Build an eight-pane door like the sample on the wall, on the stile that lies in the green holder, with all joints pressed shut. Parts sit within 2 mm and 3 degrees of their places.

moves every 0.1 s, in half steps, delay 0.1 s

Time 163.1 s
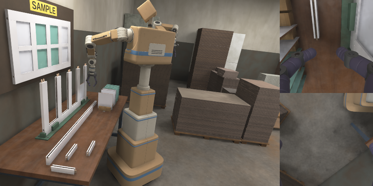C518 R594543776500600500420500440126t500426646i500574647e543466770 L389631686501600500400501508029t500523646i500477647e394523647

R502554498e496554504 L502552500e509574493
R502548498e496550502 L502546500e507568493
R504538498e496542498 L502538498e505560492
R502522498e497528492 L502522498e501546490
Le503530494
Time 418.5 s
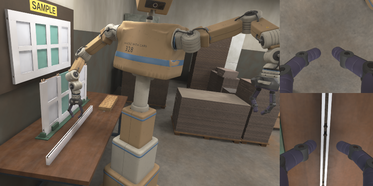C518 R396654550500600500600500495029t500477646i500523647e397543589 L637562429498600491469508595016t500516646i500484646e632467484

R499578504
R500566502
R500550502
R500532500
R500514500
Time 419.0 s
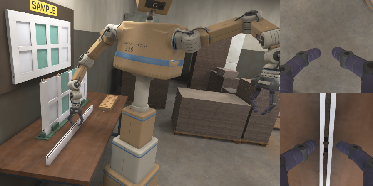C518 R396671550500600500600500494029t500477646i500523647e405554580 L637562429498600491469508595016t500516646i500484646e632467484

hold
hold
Rt500505500i500495500
hold
Rt500505500i500495500
Rt500505500i500495500
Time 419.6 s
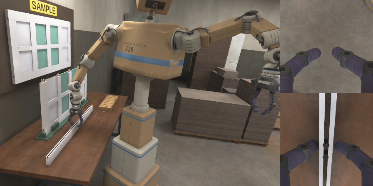C518 R396672550500600500600500494021t500481646i500519647e406555579 L637562429498600491469508595016t500516646i500484646e632467484

Rt500505500i500495500
Rt500499500i500495500
Rt500501499i500499499
Rt500514494i500481491
Rt500527487i500466480
Rt500533480i500457469
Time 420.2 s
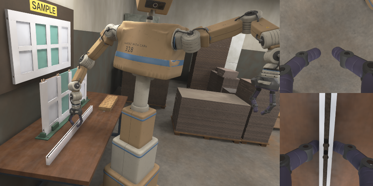C518 R396672550500600500600500494013t500485646i500514646e406555579 L637562429498600491469508595016t500516646i500484646e632467484

Rt500532481i500457470
hold
Rt500530482
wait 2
R500488502
R500474502
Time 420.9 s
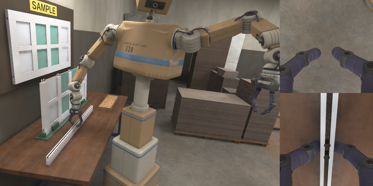C518 R396672550500600500600500494011t500486645i500514646e406555578 L637562429498600491469508595016t500516646i500484646e632467484

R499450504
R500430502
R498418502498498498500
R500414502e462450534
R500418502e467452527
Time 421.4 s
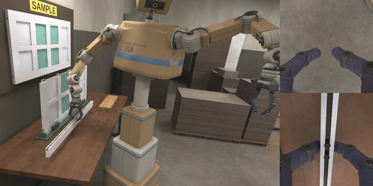C518 R396657550500600500600500495011t500486645i500514646e400547587 L637562429498600491469508595016t500516646i500484646e632467484

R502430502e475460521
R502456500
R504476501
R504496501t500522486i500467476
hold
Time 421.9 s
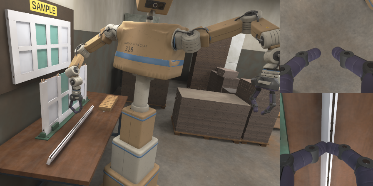C518 R396645550500600500600500495000t500495642i500504642e394539592 L637562429498600491469508595016t500516646i500484646e632467484

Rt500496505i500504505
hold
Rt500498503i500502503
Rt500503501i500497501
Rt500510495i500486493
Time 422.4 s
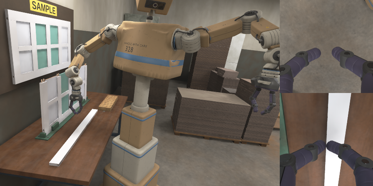C518 R396645550500600500600500495000t500491646i500507646e394539592 L637562429498600491469508595016t500516646i500484646e632467484

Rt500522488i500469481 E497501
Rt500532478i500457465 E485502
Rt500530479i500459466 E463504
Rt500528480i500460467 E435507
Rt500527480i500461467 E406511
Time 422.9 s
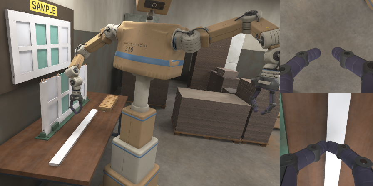C518 R396645550500600500600500495000t500495645i500505645e394539592 L637562429498600491469508595016t500516646i500484646e632467484

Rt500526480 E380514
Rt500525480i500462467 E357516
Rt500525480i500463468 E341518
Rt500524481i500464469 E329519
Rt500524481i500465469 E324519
